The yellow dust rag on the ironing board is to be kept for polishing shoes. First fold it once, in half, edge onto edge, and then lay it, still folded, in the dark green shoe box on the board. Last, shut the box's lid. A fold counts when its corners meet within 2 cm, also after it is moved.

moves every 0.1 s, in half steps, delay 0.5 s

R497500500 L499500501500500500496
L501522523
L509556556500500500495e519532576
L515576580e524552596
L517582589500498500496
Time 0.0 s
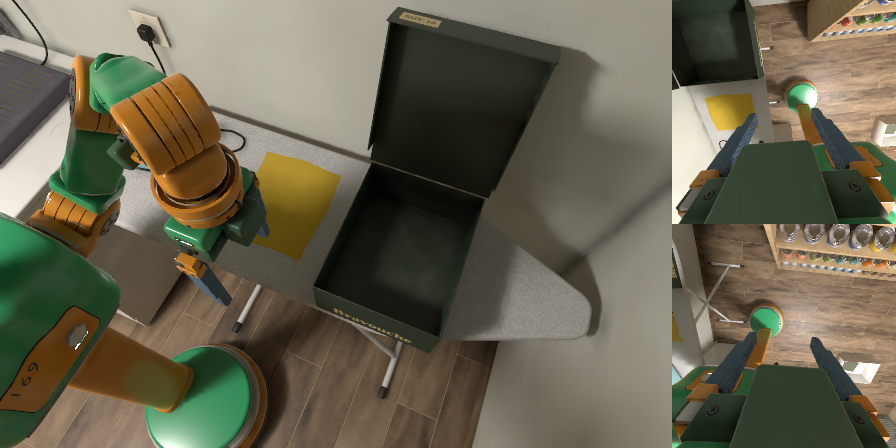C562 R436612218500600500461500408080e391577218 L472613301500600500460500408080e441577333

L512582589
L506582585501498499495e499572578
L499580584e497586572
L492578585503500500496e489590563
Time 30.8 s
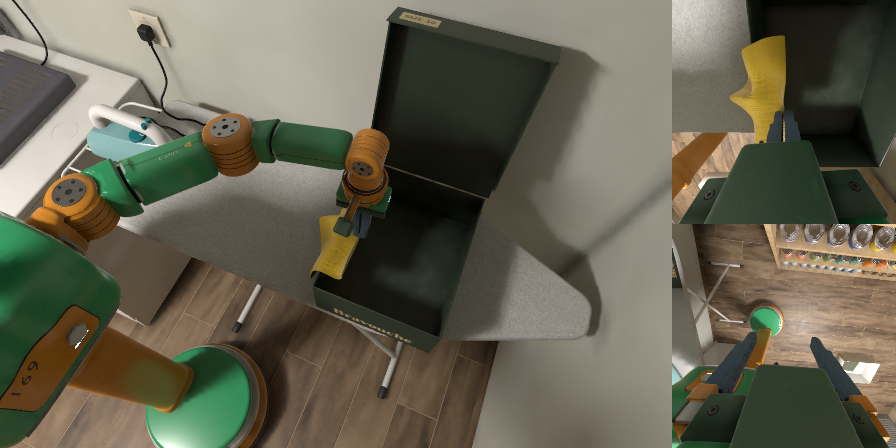C562 R436612218500600500461500408080e391577217 L509676344499600501594501467002e459622353

hold
L509524495498504494500
L519548491495508488500
L526554487497508484500
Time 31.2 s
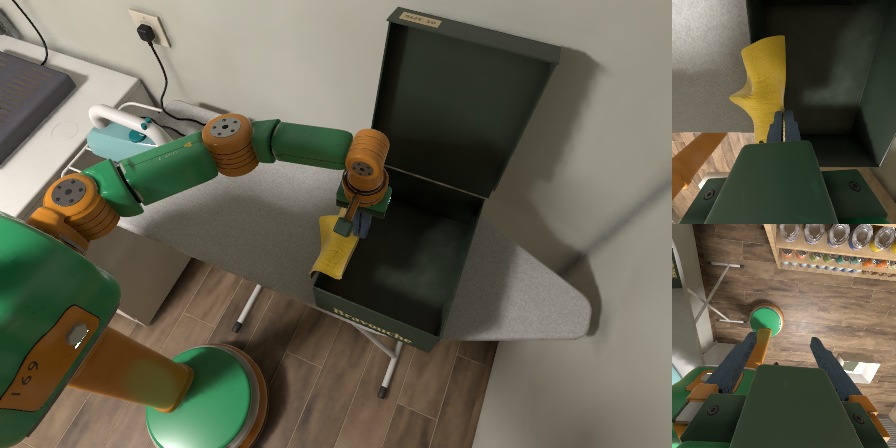C562 R436612218500600500461500408080e391577217 L509676344499600501594501467002e459622353

L532548485497506481500
L535542482496504480500
L537536481494502478500
L539534481494502476500
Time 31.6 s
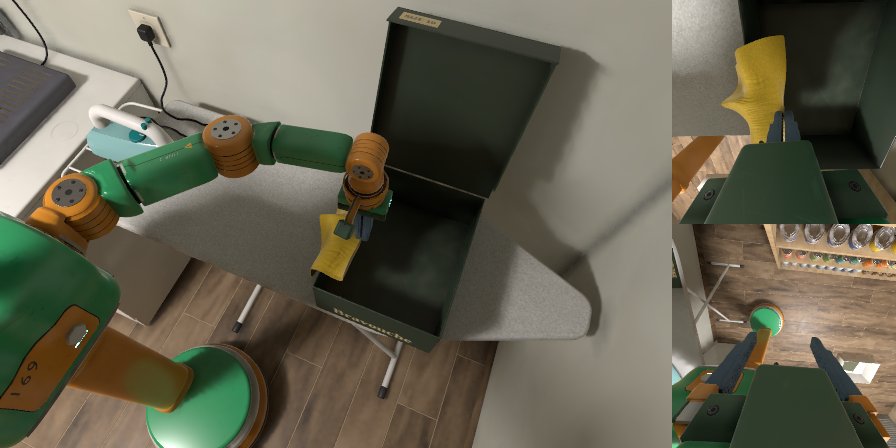C562 R436612218500600500461500408080e391577217 L511682343503600499593497464002e459625353

L541532483496500474500
L538530482496500474500
L536530484496500474500
L533526486497498476500
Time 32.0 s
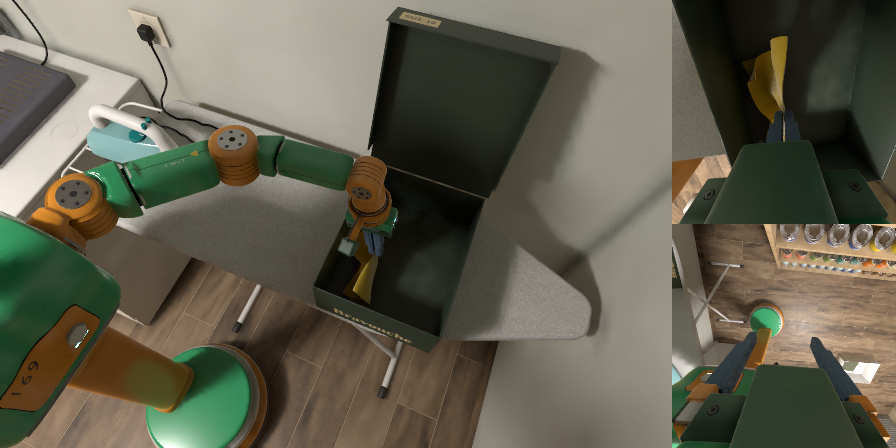C562 R436612218500600500461500408080e391577217 L519692339517599495590483461002e459629353

L531524486497498476500
L528522486497500476500
L523520487497500479500
L512510492
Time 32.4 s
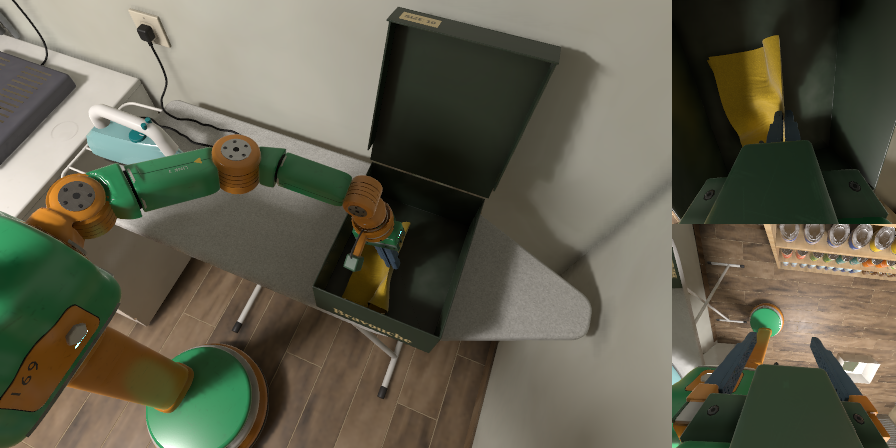C562 R436612218500600500461500408080e391577217 L528699335534594492586466461002e459634352

L503502497499500496500
hold
hold
L503500497500500500509
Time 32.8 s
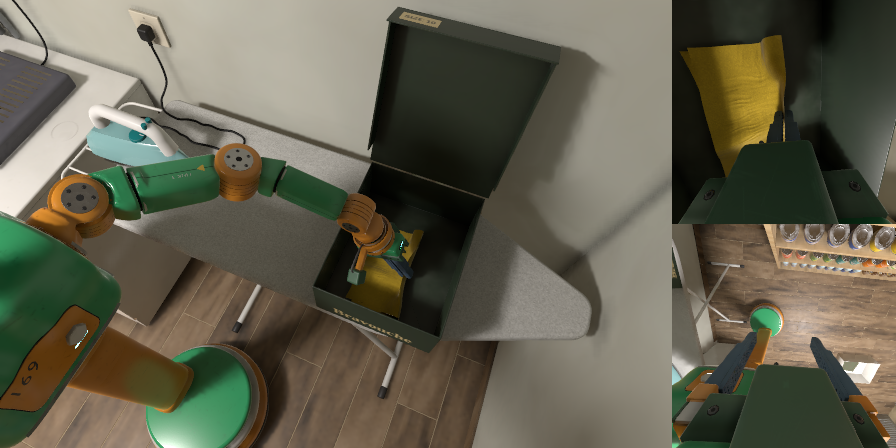C562 R436612218500600500461500408080e391577217 L535704333548587490579452463002e458638351

L506496495500500500520
L507490496
L503488497500500500503
L503478497
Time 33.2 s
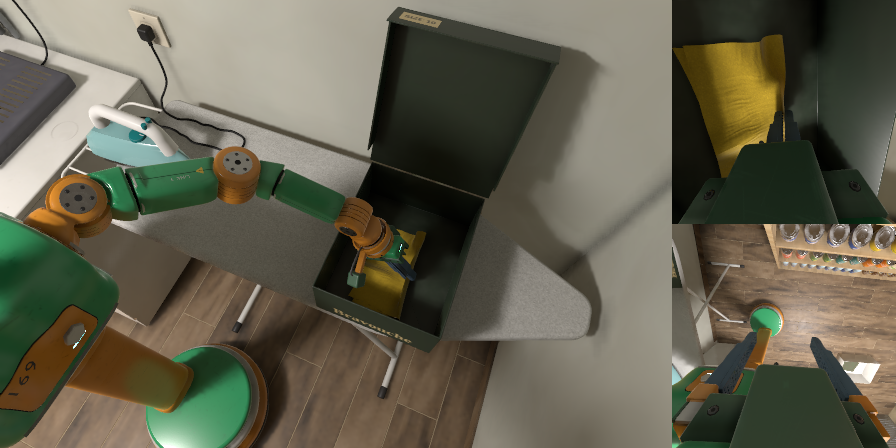C562 R436612218500600500461500408080e391577218 L535704332550586489578450463002e458638351

L500468497e510480499
L495462494501500504500
L484464490502500509495
L464472486503500519500
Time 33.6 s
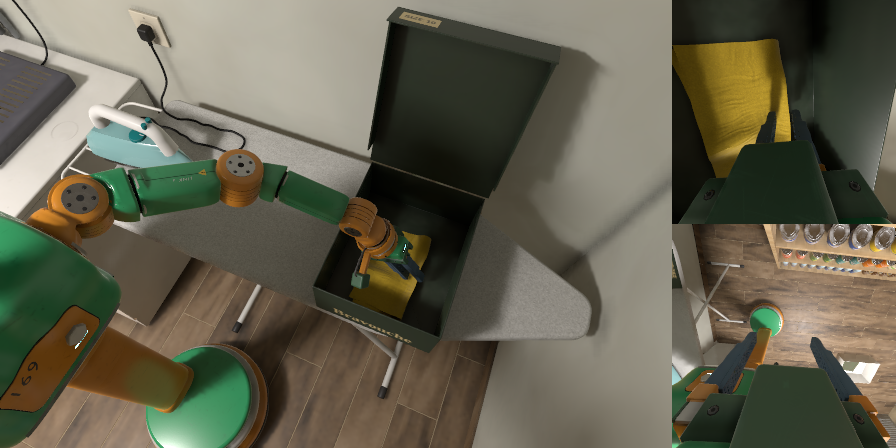C562 R437612218500600500461500408080e391577218 L537703331550586489578450463024e459638349

L449480484503500527486
L438494488504502531500
L433508490505502533491
L431514492506500534500
